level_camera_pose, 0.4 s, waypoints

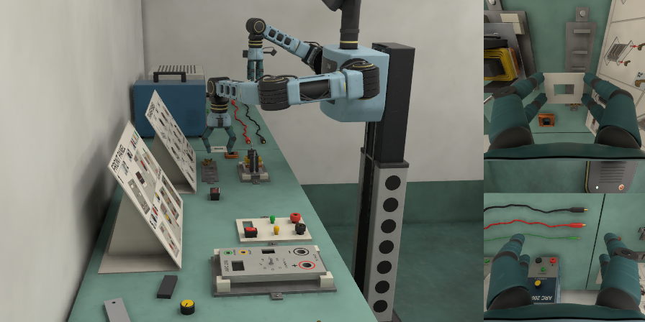R 59 368 2252, 0 100 0, 11 0 -99, 112, tips 19 -66 131, 19 66 131, -19 66 131, -19 -66 131. L -78 542 1801, -2 100 1, -100 -1 -9, 53, tips 19 34 131, 19 -35 131, -19 -35 131, -19 35 131. Base. Camera 635, 0 31 95, 100 -1 0
R515592813500600500511500401112t500500500i500500500m500500500r500500500 L481636700498600501400499491053t500500500i500500500m500500500r500500500 B500500500

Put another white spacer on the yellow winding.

L493628698500600500400500491038t500493499i500512499m500512498r500489498
